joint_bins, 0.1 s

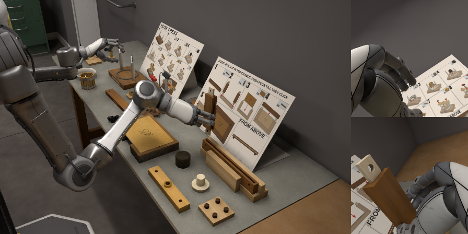R joints 11 14 -16 108 -39 -79 126, 652 -340 181, 85 2 -53, 4 -100 3, 33, tips 14 26 134, 25 74 135, 7 75 135, -11 46 60. L joints -7 36 -20 119 -53 -22 82, 570 266 216, 83 -12 -55, -54 8 -84, 39, tips 14 -23 134, 26 -78 135, 6 -79 135, -11 -43 71. Torso joints 830. Base. Camera 60 -1129 791, 43 73 -53, 86 -51 0

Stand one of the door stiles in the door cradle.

127 127 128 124 126 131 132 45 127 127 128 128 128 128 128 128 128 128 128 128 128 128 128 128 128 128 128 98 128 128 128 128 128 128 128 128 128 128 128 128 128 128 128 128
